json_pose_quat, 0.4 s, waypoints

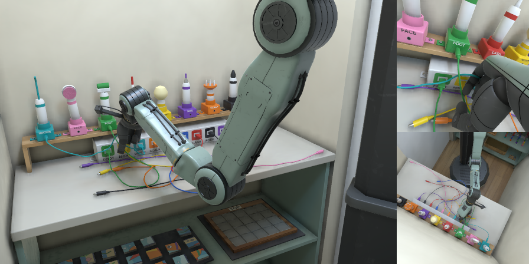R 689 -136 67, 25 10 -96, 56 -83 6, 7, tips 23 38 129, 24 75 131, 8 53 89, -14 48 79. Base. Camera -130 632 533, 52 -78 -35, -84 -55 -2
{"arm": {"position": [0.689, -0.136, 0.067], "rotation": [0.013, -0.947, -0.292, -0.137], "gripper": 0.007, "thumb": [0.023, 0.038, 0.129], "index": [0.024, 0.075, 0.131], "middle": [0.008, 0.053, 0.089], "ring": [-0.014, 0.048, 0.079]}, "base": [0.000, 0.000, 0.000]}

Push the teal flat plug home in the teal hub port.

{"arm": {"position": [0.677, -0.136, 0.052], "rotation": [0.006, -0.917, -0.379, -0.127], "gripper": 0.008, "thumb": [0.023, 0.037, 0.129], "index": [0.023, 0.074, 0.130], "middle": [0.008, 0.053, 0.090]}, "base": [0.000, 0.000, 0.001]}
